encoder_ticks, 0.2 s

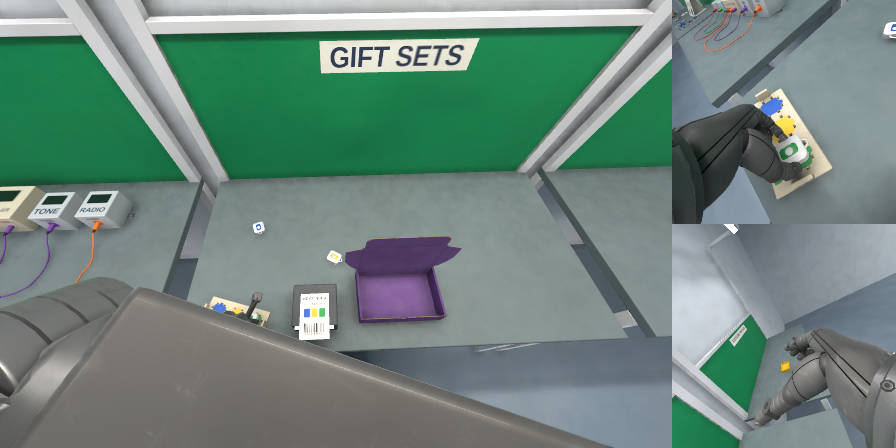R joints 54 122 -36 143 45 -71 162, 394 -467 606, 93 -5 -37, -5 -100 2, 81, tips 13 -10 103, 18 89 104, 3 90 105, -11 90 102, -24 88 86. L joints -47 29 -14 125 -20 -78 135, 181 290 41, 25 -19 -95, 5 -98 21, 21, tips 12 -16 104, 12 -61 106, 5 -38 54, -9 -35 48, -18 -35 43. Torso joints 888. Base. Head 17 57. Camera 116 20 745, 52 16 -84, 29 -96 0
2664,3438,1633,3672,2562,1239,3889,81,13,-10,103,18,89,104,3,90,105,-11,90,102,-24,88,86,1516,2375,1885,3469,1819,1164,3579,21,12,-16,104,12,-61,106,5,-38,54,-9,-35,48,-18,-35,43,888,0,0,2048,2241,2701

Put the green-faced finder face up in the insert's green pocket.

2664,3438,1634,3672,2563,1239,3888,81,13,-10,103,18,89,104,3,90,105,-11,90,102,-24,88,86,1522,2352,1890,3443,1810,1188,3560,6,13,-24,103,14,-53,103,5,-38,54,-9,-35,48,-18,-34,44,888,0,0,2048,2240,2701
